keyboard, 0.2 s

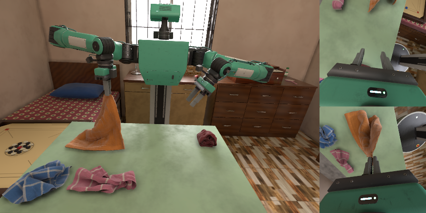R -233 279 773, 0 100 -1, 25 0 97, 4. L 165 312 786, -58 81 -6, -16 -4 99, 50. Base. Camera 1320, 2 40 92, 100 -4 0

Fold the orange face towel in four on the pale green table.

R> d13 r31 s3 q2 x4
